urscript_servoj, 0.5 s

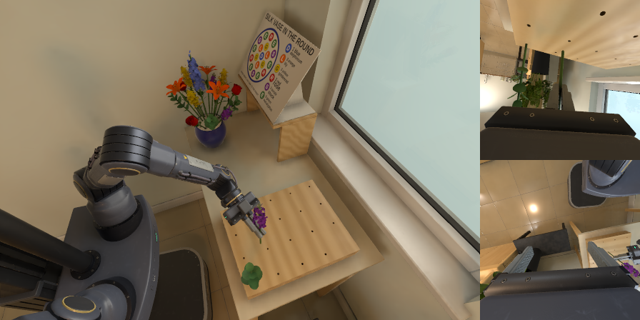R joints 35 -13 19 82 -15 104 -20, 282 -378 409, 0 0 -100, 0 100 0, 110. L joints -45 60 -50 109 -59 -66 41, 536 -43 114, 45 -79 -42, 86 51 -3, 5. Torso joints 518. Base. Camera 458 -298 806, 8 63 -77, 98 -20 -6
servoj([0.6023, -0.2294, 0.3390, 1.4340, -0.2692, 1.8210, -0.3487]) # right
rq_move(0) # right
servoj([-0.7905, 1.0437, -0.8688, 1.8948, -1.0367, -1.1465, 0.7194]) # left
rq_move(244) # left
set_torso([0.518])
set_base([0.000, 0.000, 0.0000])

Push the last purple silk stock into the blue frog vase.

servoj([0.6020, -0.2282, 0.3408, 1.4291, -0.2702, 1.8248, -0.3478]) # right
servoj([-0.6605, 0.9014, -0.9667, 2.2163, -0.9718, -1.3530, 0.5311]) # left
rq_move(255) # left
set_torso([0.517])
set_base([0.000, 0.000, 0.0002])
